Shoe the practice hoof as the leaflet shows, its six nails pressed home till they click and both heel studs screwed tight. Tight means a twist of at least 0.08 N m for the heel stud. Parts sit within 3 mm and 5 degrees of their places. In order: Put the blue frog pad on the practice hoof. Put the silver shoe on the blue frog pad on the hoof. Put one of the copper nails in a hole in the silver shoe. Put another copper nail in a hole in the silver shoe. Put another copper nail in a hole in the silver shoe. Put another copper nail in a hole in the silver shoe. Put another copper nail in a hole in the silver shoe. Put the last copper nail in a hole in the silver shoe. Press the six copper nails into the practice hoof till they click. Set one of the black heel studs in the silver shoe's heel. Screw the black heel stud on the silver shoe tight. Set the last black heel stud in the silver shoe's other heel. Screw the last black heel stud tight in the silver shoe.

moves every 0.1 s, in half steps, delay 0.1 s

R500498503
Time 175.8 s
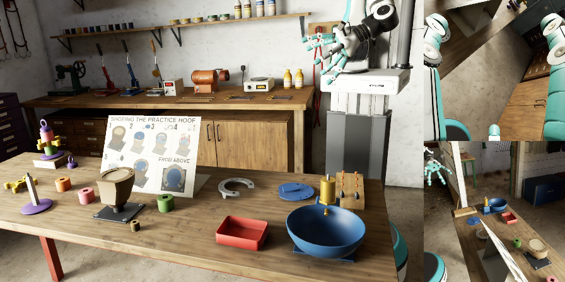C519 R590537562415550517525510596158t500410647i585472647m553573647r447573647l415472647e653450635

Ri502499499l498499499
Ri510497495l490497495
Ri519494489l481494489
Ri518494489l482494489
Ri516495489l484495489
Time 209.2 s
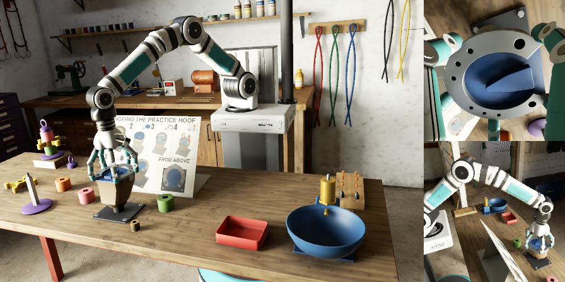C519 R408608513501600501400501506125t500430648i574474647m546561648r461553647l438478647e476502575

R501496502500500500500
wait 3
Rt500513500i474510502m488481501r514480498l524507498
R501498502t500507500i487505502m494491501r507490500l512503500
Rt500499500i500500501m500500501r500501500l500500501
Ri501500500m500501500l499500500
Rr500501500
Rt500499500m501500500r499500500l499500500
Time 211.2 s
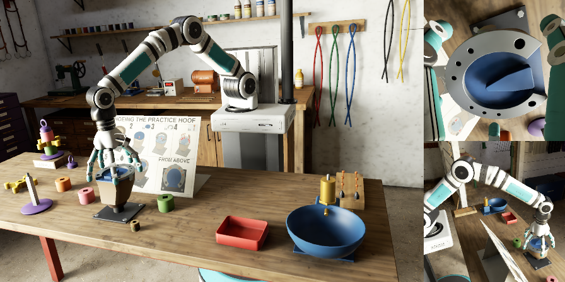C519 R408607513501600501400501506154t500416647i584472647m552571647r451568647l420474647e476502575

R511436502498498501500t500508500i495502500m497496500r504494500l506502500
R533430501495496503500t500510500i491503500m495494500r506492500l509503500
R563432502493494507500t500508500i490503500m494492500r506492500l510503500
R584442501486492515500t500505500i490503499m494492499r507492500l510503499
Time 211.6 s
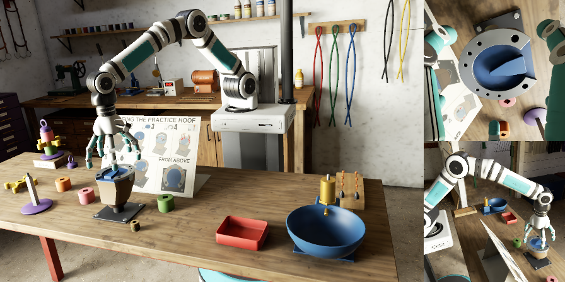C519 R411594513499600499400499504141t500424647i579475647m548567647r455562647l426476647e482495579

R594458501478490521500t500504500i490503499m495492499r507491500l510503499
R600472505471488525500t500504500i490503500m495492499r507491500l510504500
R604482504467488526500t500505500i490503500m494492500r507491500l510504500
R606490503471486521500t500506500i490503500m494492500r507491500l511504500
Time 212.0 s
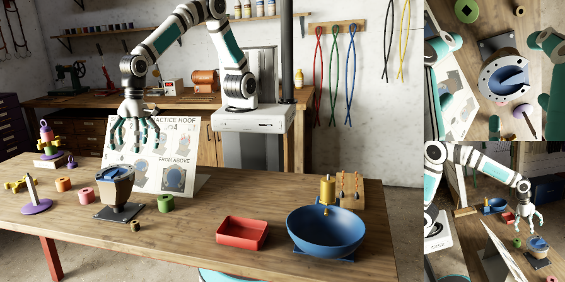C519 R430585513484597483401484498119t500431647i566479646m541556647r463552647l438480646e501481593

R606496503479484515500t500507500i489504500m493491500r507490500l511503500
R604500502486484508500t500508500i489504500m493491500r507490500l511503500
R603504500493482500500t500509500i489504500m493491500r507490500l511503500
R602506501497480500500t500508500i489503500m493491500r507491500l511504500
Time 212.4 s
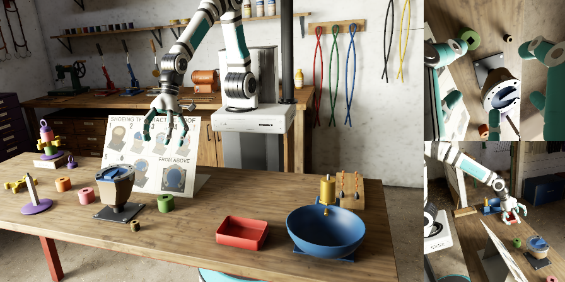C519 R453583512475590464405470491096t500439647i553483647m533546647r471540647l451484647e517476608

R602508501499480498500t500509500i489503500m493490500r507491500l511504500
R603508500498480497500t500509500i489504500m493490500r506491500l511504500
R602510498498480497500t500510500i489504500m493490500r507490500l511504500
R600512500499478498500t500511500i489504500m493491500r507490500l511504500
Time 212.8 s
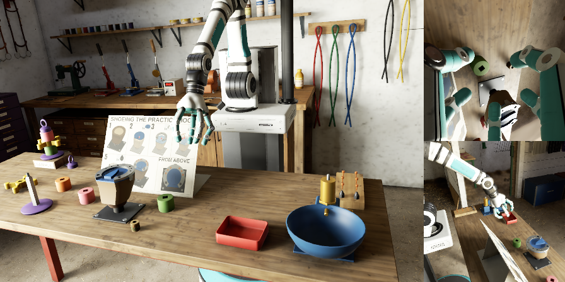C519 R476585512481589459407470478070t500450647i540487647m525535647r479529647l464488647e523475616

R600514500500476497500t500511500i488504500m493491500r507490500l511504500
R600514500499476496500t500511500i488504500m493490500l512504500
R600516500499476496500t500511500i488504500m493490500r503495500l505501500
R600518500500476497500t500511500i494502500m494491500r503496500l505501500
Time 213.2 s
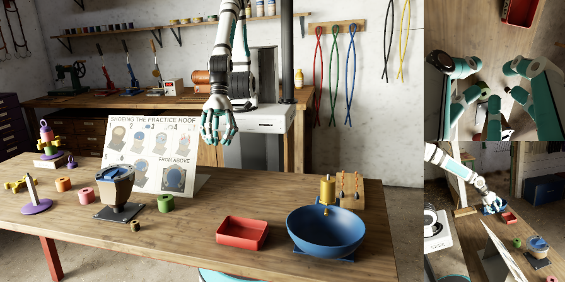C519 R498588511489589456412471463043t500464647i527492647m517524647r487518647l477493647e524475621

R602520498500474497500t500511500i494502500m497495500l504501500
R602520498500474497500t500509499m497496499r501498499
R600520500500474497500
R599522498499474496500t500502499i496501498m498497498r502498498l503501498
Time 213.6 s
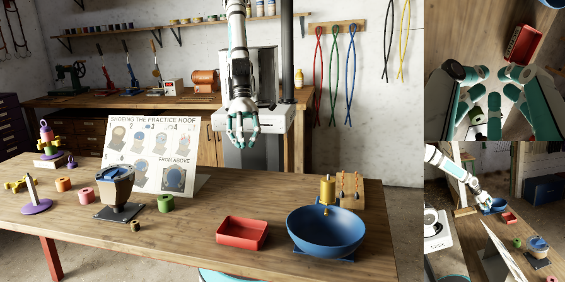C519 R521593511498589455420472447024t500478647i519494647m512516647r489515647l482494647e524475620

R599524498499476496500t500504498i492503496m495493496r505494496l508503496
R599524498500476497500t500502501i500500499m500500501r500501501l499500500
R599524498500476497500t500501500i498500499m499499500r501499500l502501499
R599526498503476498500t500505498i494502497m496495497r503495497l506502497
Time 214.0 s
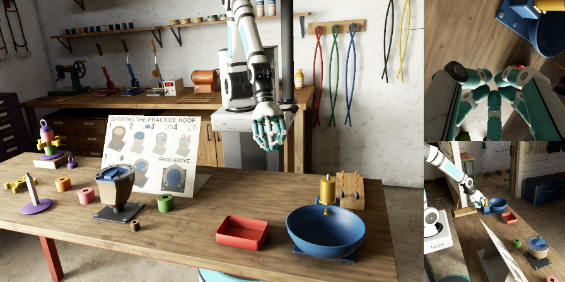C519 R543598510507589455431472434015t500482645i513496645m508511645r492511645l487496645e524475614

R601526497509478499500t500500501i503499501m502502501r498502501l498499501
R601526497518478504500t500499501
R600528495529480509500
R600530495537482513500l497499501
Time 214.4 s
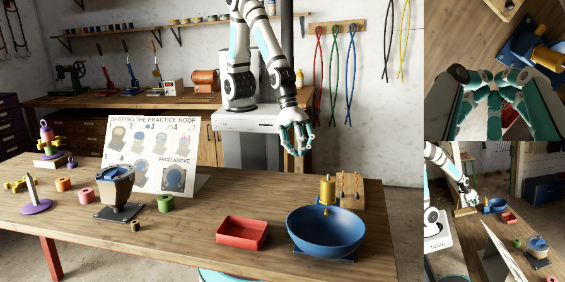C519 R565604510513592463443477421016t500483646i515495645m509512646r491513646l486495645e530476602

R600532495539482517500i501500501
R597534495536482516500m500501500
R591536496528484515500
R573534499517488510500
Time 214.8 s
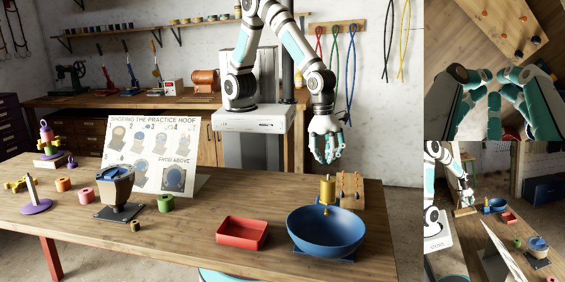C519 R587611509504600491456494410020t500482646i517494646m511514647r490514646l483494646e544484583

R547528501508492504500
R526518501
R508508501
hold
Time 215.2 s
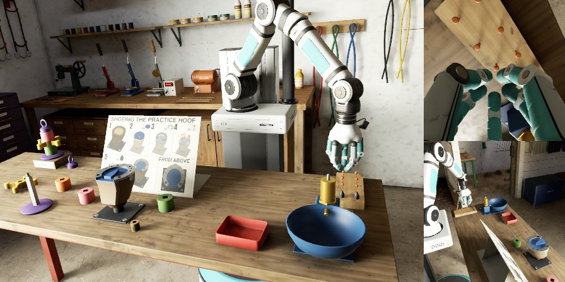C519 R599618509499600500462500407020t500482646i517495647m511515646r490514646l483494646e553492575

hold
hold
R494516499
R492536496500498500500
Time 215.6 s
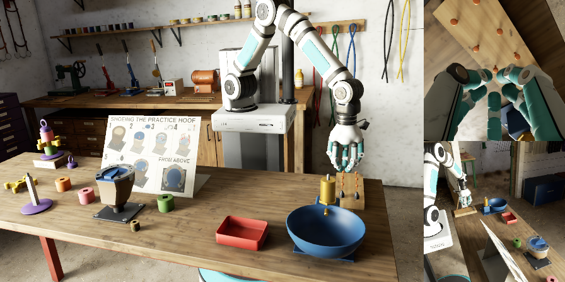C519 R599618509500600500462500407020t500482646i517495647m511515646r490514646l483494646e553492574

R491550494
R494550495
R496542498499500498500
R497530500
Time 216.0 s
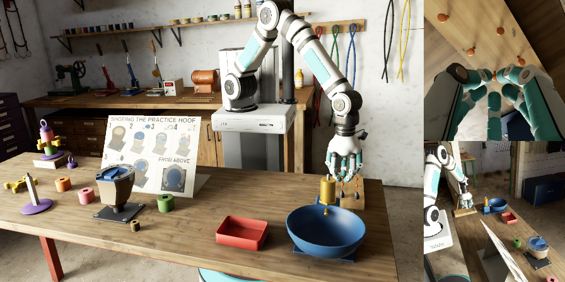C519 R598628508500600500463500407020t500482646i517495647m511515646r490514647l483494646e556496570

R497516502
hold
hold
Rt500501500i498500500m499499500r501499500l501500500
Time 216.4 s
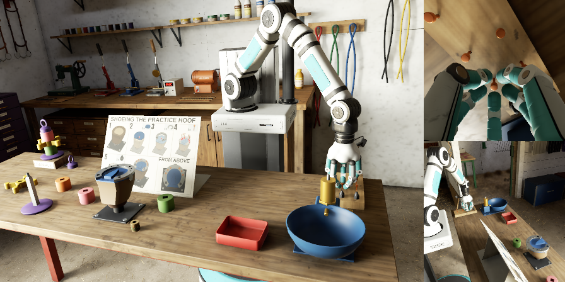C519 R598633507500600500463500407020t500482646i517495647m511515646r490514647l483494646e557498568

Rt500504500i495501500m497496500r503496500l504501500
Rt500504500
Rt500505500i495502500m497496500r503496500l504502500
Rt500505500i495502500m497496500r503496500l505502500
Rt500505500i495502500m497496500r503496500l505502500
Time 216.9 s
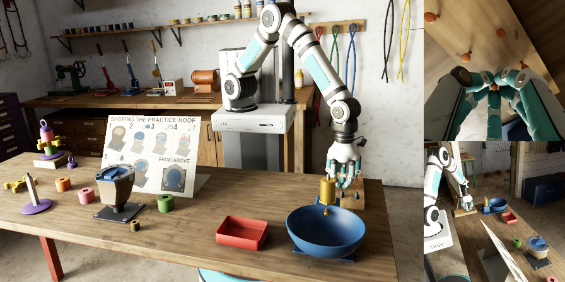C519 R598633507500600500463500407011t500486646i513496647m508511647r492511647l486495647e557498568

Rt500505500i494502500m497495500r504495500l505502500
Rt500500499i496501500m497496500r501499499l506502499
Rt500503498i494502497m497495497r503495497l505501497
Rt500507496i490503493m494492493r506491493l509503494
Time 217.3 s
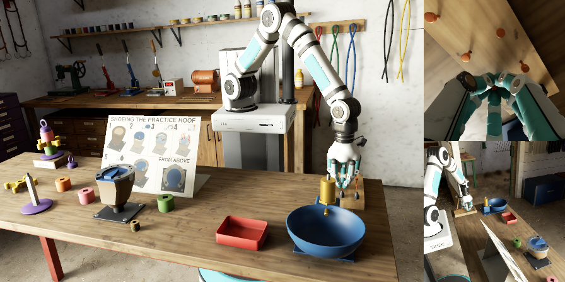C519 R598632507500600500463500407006t500489648i510497649m506509649r493509649l489497648e557498568

Rt500509495i487504491m493490491r508489492l512504492
hold
hold
Rm493491494
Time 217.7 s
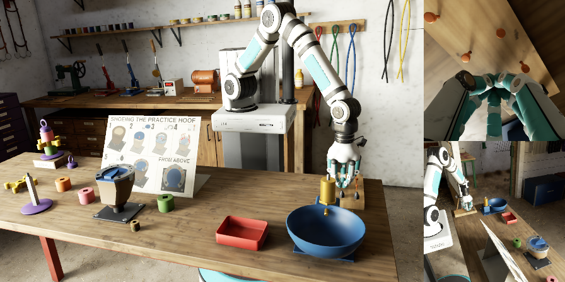C519 R598633507500600500463500407004t500490646i509497647m506508647r494508647l490497647e557498568

hold
hold
R498478501
R497456502
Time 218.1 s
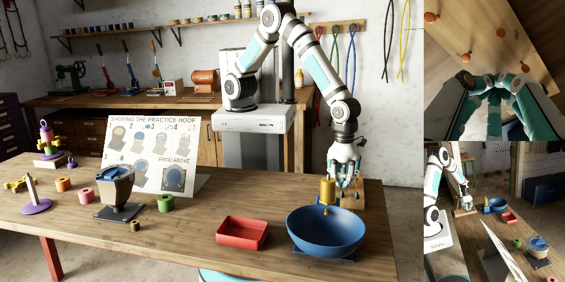C519 R598633507500600500463500407004t500490646i509497647m506508647r494508647l490497647e557498568

R485444503499502498500
R466442504498506497500
R434444508487512492500
R404446510476516487500
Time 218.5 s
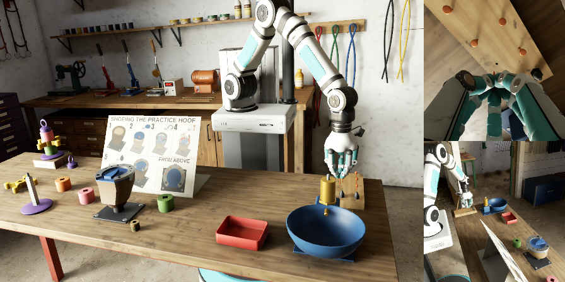C519 R594622507502600499461500408004t500490646i509497647m506508647r494508647l490497647e552492573

R386450513464520481500
R382458513458524479500
R380464514458526483500
R382466513467526489500
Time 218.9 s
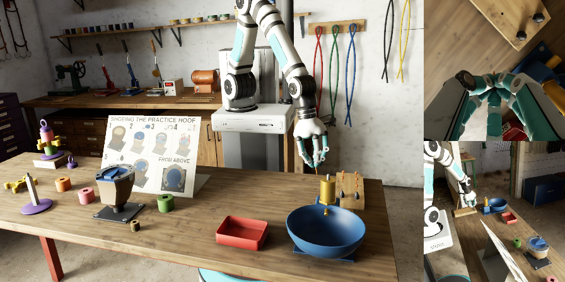C519 R572612509513596473447484417004t500490646i509497647m506508647r494508647l490497647e535479591

R382468510482528496500
R381470509494530499500t500507496i488505492
R378470508498532501500
R377472507500532503500
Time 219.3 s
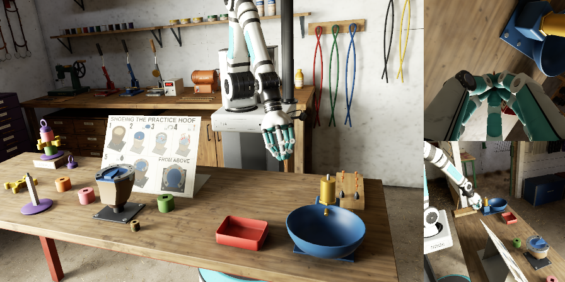C519 R546605511510589456430475433004t500490646i509497647m506508647r494508647l490497647e525475608

R375474508501532502500
R375476508501534502500
R377476507501534502500
R376476505501534502500
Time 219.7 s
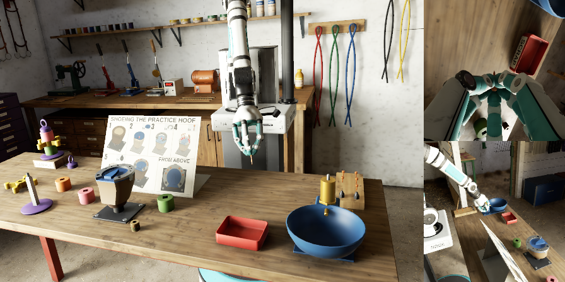C519 R520599513499589454416475452004t500490646i509497647m506508647r494508647l490497647e523475616

R374476506501534502500
R375478508501532502500
R375480508503532500500
R374482506503532500500
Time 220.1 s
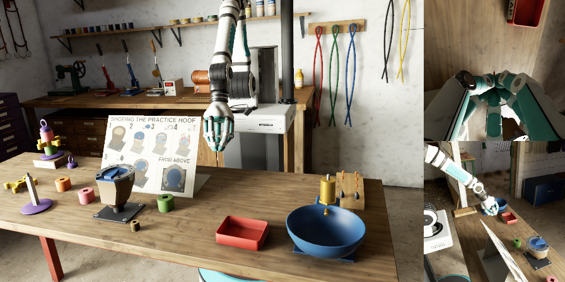C519 R493594514488589456407475474004t500490646i509497647m506508647r494508647l490497647e524475618

R374482506503530500500
R374482506503530500500
R374484506503528500500l512503493
R374486506503526500500
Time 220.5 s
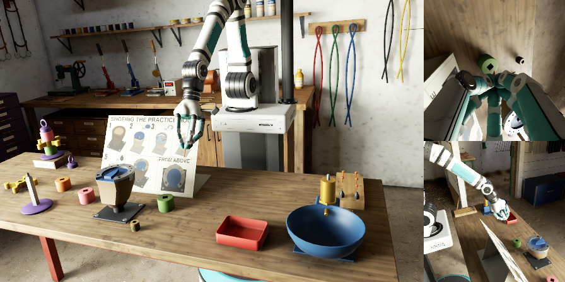C519 R466590516479590461403476495004t500490646i509497647m506508647r494508647l490497647e520475612

R374488506503526500500
R374488506506524498500
R373490505516522488500
R375492504525520480500
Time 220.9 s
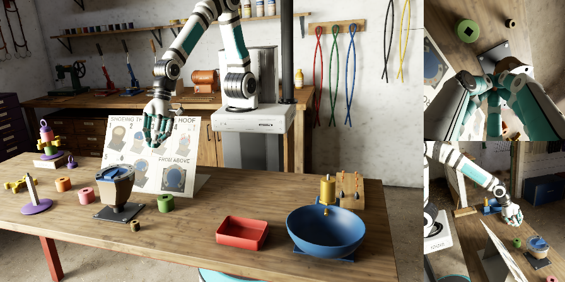C519 R439588518474591467404477513004t500490646i509497647m506508647r494508647l490497647e512477603

R386498503529518475500
R399500503527514473500
R406504506526512474500
R404510507519512479500
